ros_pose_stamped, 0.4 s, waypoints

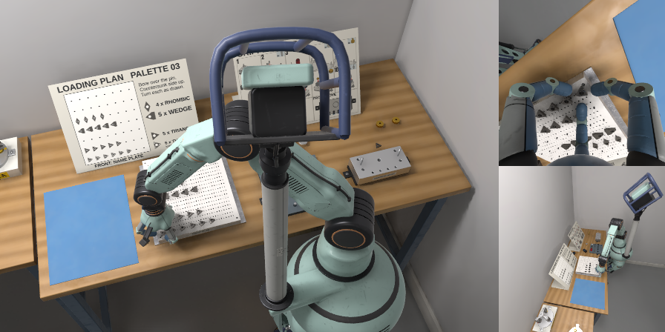R 216 453 30, 0 1 -100, 90 43 0, 31, tips 0 -24 132, 20 11 132, -21 12 133. Base. Camera -523 415 1409, 53 -17 -83, -31 -95 -1
pose: {position: {x: 0.2156, y: 0.4533, z: 0.0299}, orientation: {x: -0.533, y: -0.846, z: -0.004, w: 0.004}}
gripper: {position: 0.0315}
thumb: {thumb_x: 0.0000, thumb_y: -0.0242, thumb_z: 0.1320}
index: {index_x: 0.0202, index_y: 0.0113, index_z: 0.1323}
middle: {middle_x: -0.0208, middle_y: 0.0118, middle_z: 0.1326}
base: {forward: 0.0000, left: 0.0000, turn_left: 0.000}

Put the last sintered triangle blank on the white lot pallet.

pose: {position: {x: 0.2383, y: 0.2993, z: 0.0597}, orientation: {x: -0.498, y: -0.867, z: -0.003, w: 0.004}}
thumb: {thumb_x: 0.0000, thumb_y: -0.0241, thumb_z: 0.1320}
index: {index_x: 0.0202, index_y: 0.0110, index_z: 0.1316}
middle: {middle_x: -0.0210, middle_y: 0.0121, middle_z: 0.1327}
base: {forward: 0.0000, left: -0.0001, turn_left: 0.000}
